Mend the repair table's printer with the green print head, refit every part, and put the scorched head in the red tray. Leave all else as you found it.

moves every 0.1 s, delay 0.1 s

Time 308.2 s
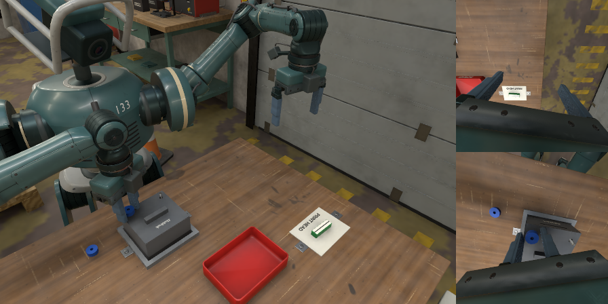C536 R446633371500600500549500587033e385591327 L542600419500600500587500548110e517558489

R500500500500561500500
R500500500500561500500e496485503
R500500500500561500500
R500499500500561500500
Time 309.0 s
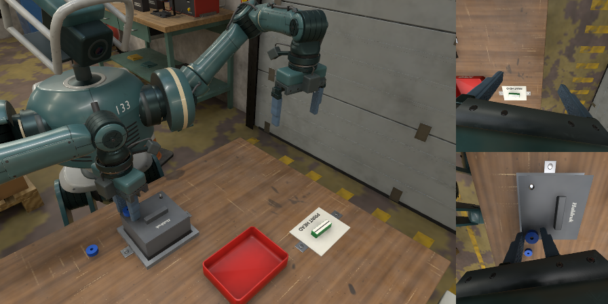C536 R446633370500600501568500426033e381578330 L542600419500600500587500548110e517558489

R500500501500561500500
R500500500500561500500e497482507
R500500500500561501500
R500500500500561500500
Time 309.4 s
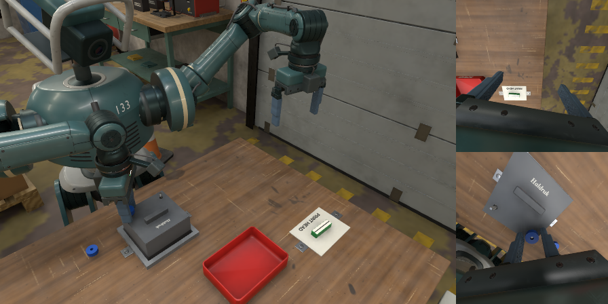C536 R446633371500600500486500401033e380571333 L542600419500600500588500548110e517558489

R501500500500561500500e497481510
R500500500500561500500
R500499500500561500500
R500500500501561500500
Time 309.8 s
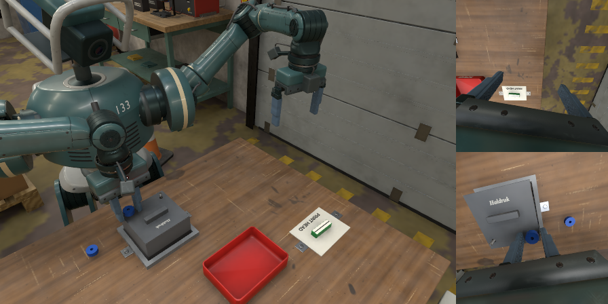C536 R446633371500600500421500439033e379565336 L542600419500600500587500548110e517558489

R500500500501561500500e499479515
R500500500500561500500
R500499500500561501500
R500500500500553500486
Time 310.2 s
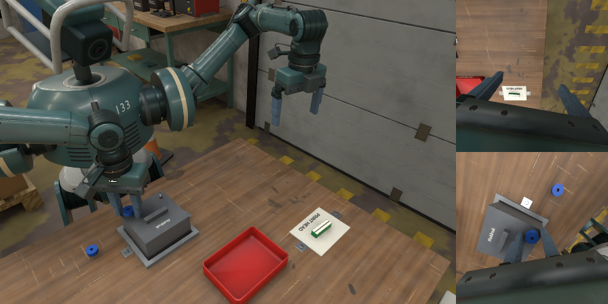C536 R446633370500600500406500534033e379554344 L542600419500600500587500548110e517558489

R501500499500512500500
R500500500500467500500
R500500499500444500500
R500500500500439500500
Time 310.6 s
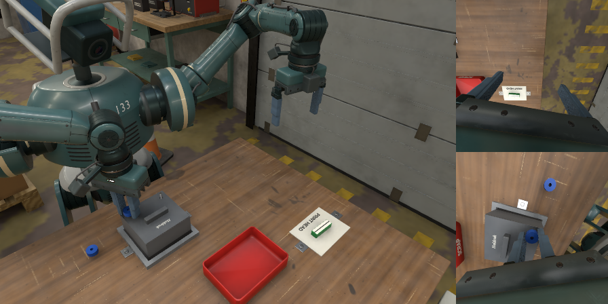C536 R446633370500600500401500511024e379557342 L542600418500600500587500548110e517558489

R500500500500439500495
R500500500500439499500
R500500500500439499500e501518489
R500500500500439500500
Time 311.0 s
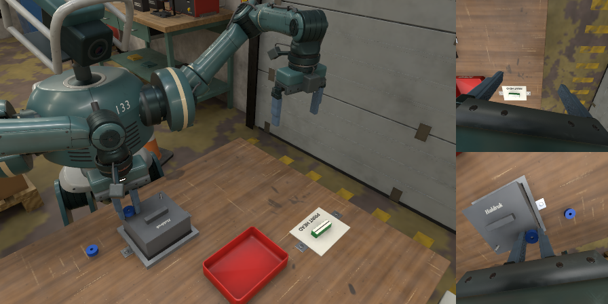C536 R446633370500600500428500430023e379566336 L542600419500600500587500548110e517558489

R500500500500439500500
R500500500500439499500
R500500500500439499500
R500500500500439500500e503515494
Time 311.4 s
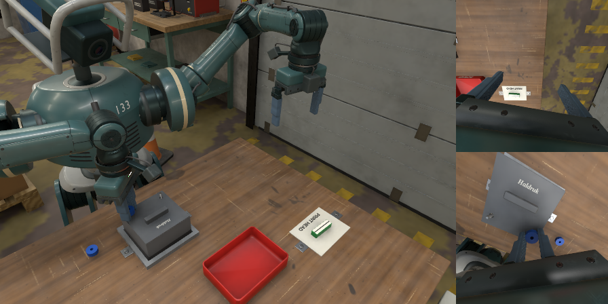C536 R446633370500600500498500400023e380572333 L542600419500600500588500548110e517558489

R500500500500439500500
R500500501500438500500
R500500500500438500500
R500500501500439500500e503513496
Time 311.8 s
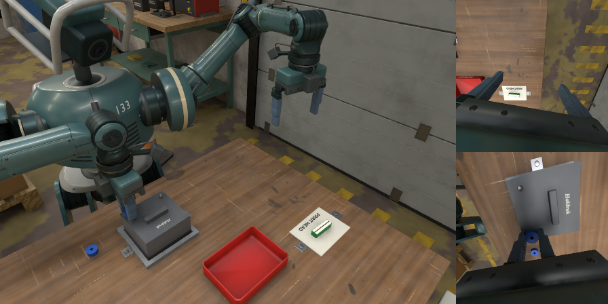C536 R446632371500600500583501444023e382580330 L542600418500600500588500548110e517558489

R500500500500439500500
R500500500500439500500
R500500500500439500500
R500500500500439500500e503510498
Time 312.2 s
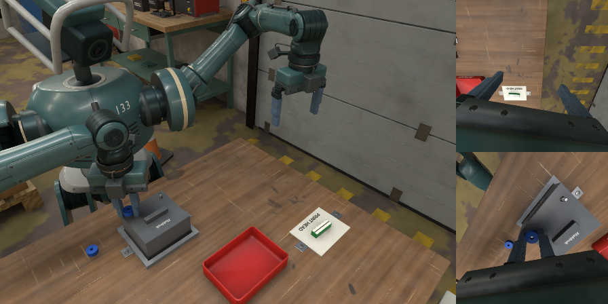C536 R446632371499600500596501529023e384586328 L542600419500600500588500548110e517558489

R500500501500439500500
R499500501500439500500
R499500500500438500500
R500500500500438500500
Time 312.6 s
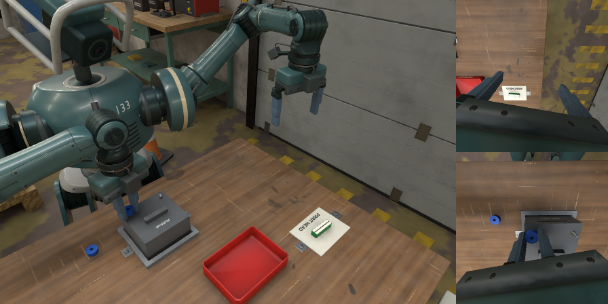C536 R446632371500600499538501593023e385591327 L542600419500600500587500548110e517558489

R500500500500439500500
R500500500500443500500
R500498500500464500500
R500496500500486500500
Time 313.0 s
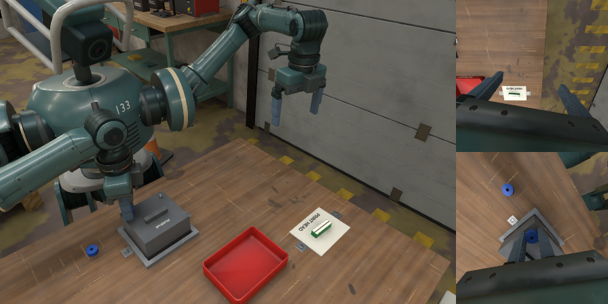C536 R446632371500600499465501594023e386596327 L542600419500600500588500548110e517558489

R500496500
hold
hold
hold
R500490500500500500504e500489502
